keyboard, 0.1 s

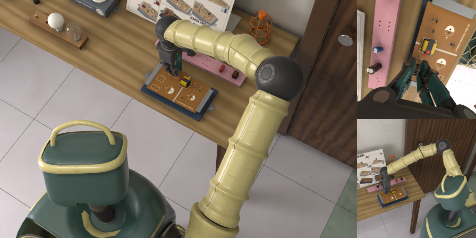R -90 1484 881, 0 100 -1, -52 -1 -86, 14. Camera 2360, -4 91 42, 100 5 0

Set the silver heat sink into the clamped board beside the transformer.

> f1 x7
